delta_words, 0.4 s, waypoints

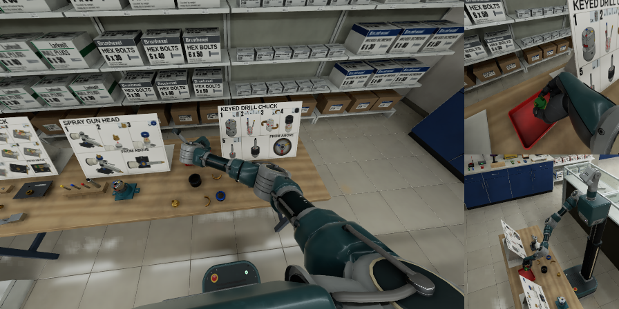R -186 613 530, -44 80 40, 68 0 73, 13, tips 15 25 124, 15 62 125, 7 45 62, -10 42 56, -22 41 51. Base. Head -8 52. Camera 710, 0 79 61, 100 0 0

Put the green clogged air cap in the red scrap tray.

R left 27 down 55 away 12 tipnear 1 ccw 1 tipright 1 close 13t501516496i502484495m500500500r500500500l500500500 B500500500
